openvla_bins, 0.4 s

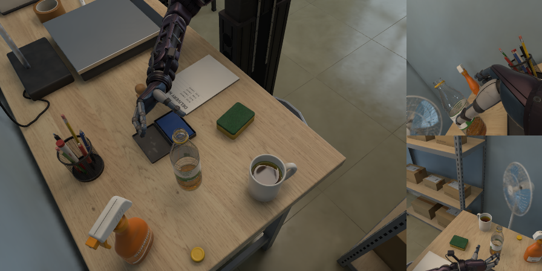R -93 -33 699, 53 74 -41, -84 36 -42, 81, tips 13 -11 103, 17 88 105, 4 90 106, -11 90 102, -23 88 85. Camera 1601, -6 -55 -83

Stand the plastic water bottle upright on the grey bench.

done
